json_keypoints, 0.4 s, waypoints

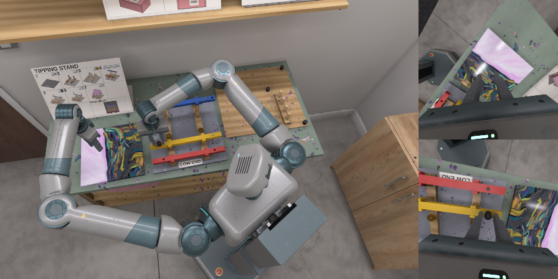R 538 100 114, 0 0 -100, 46 89 0, 32. L 659 337 183, 0 0 -100, 94 34 0, 36. Base. Camera -43 283 1228, 35 -30 -89, -63 -77 1
{"right": {"points": [538.3, 99.7, 233.9, 525.8, 77.0, 113.9, 549.9, 123.0, 113.9]}, "left": {"points": [659.5, 337.0, 303.4, 685.8, 346.4, 183.4, 632.6, 327.5, 183.5]}, "base": [0.0, 0.0, 0.000]}

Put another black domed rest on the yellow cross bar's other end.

{"right": {"points": [536.2, 73.8, 275.5, 523.7, 51.2, 155.4, 547.8, 97.1, 155.5]}, "left": {"points": [659.4, 336.9, 303.4, 685.7, 346.6, 183.4, 632.5, 327.7, 183.5]}}
